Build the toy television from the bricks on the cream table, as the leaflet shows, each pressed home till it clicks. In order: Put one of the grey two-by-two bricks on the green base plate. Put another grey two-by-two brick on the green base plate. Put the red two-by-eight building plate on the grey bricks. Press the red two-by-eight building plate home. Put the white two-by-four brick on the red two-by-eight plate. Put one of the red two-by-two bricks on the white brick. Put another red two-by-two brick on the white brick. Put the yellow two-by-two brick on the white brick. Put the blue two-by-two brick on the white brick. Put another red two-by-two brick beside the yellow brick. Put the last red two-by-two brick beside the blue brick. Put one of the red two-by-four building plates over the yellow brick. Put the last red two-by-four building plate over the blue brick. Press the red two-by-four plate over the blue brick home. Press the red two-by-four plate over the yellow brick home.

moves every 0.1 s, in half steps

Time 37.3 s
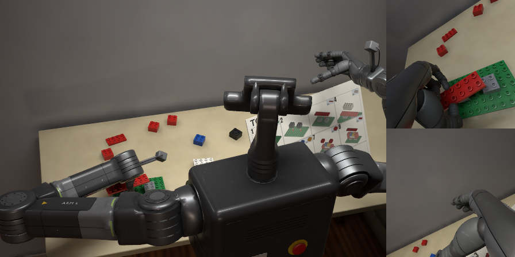C543 R594730564413543523526501597096t515488623i521606624m504606625r487607622l472604602e659779508 L463811524506600502539500408016t518475607i517432607m506455562r490457555l478458550e411753447

L535512533502536498500
L531518529502524498500
L524522522
L513516513
hold
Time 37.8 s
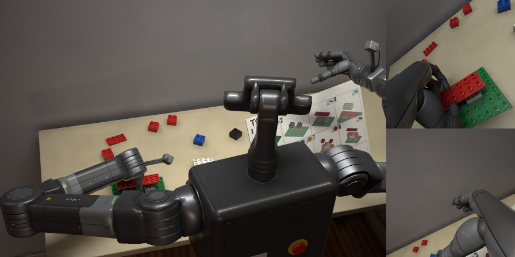C543 R594730564413543523526501597096t515488623i521606624m504606625r487607622l472604602e659779508 L470815530507600502522501403016t518475607i517432607m506455562r490457555l478458550e413756453

hold
hold
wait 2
L498498498
hold
hold
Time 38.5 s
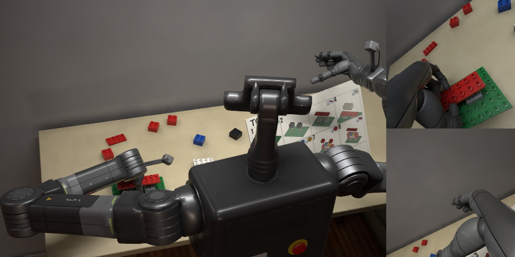C543 R594730564413543523526501597096t515488623i521606624m504606625r487607622l472604602e659779508 L470815530507600502523501403016t518475607i517432607m506455562r490457555l478458550e413756452

L500498500
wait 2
L500504500498502502500
L500508500498504504500
L500514498
L500518498
L500516500t499494497
